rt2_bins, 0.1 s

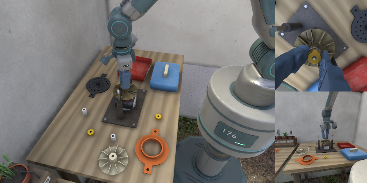R 258 -468 139, -5 -5 -100, -68 -73 7, 26. Base. Camera 711 -124 620, -61 -38 -69, -52 85 0

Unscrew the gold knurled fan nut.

0 128 127 128 128 128 141 254 128 128 128
